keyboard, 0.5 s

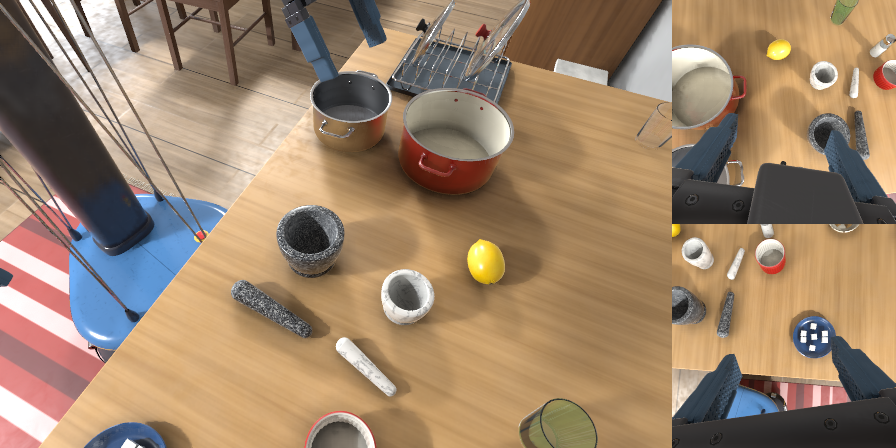R -278 281 95, 45 89 -8, -21 2 -98, 94. L 28 288 485, 47 81 -36, -64 2 -77, 94. Camera 1360, 2 81 58, 100 -2 0

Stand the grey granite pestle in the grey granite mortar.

L> a26 f17 s75 k2 q4 l2
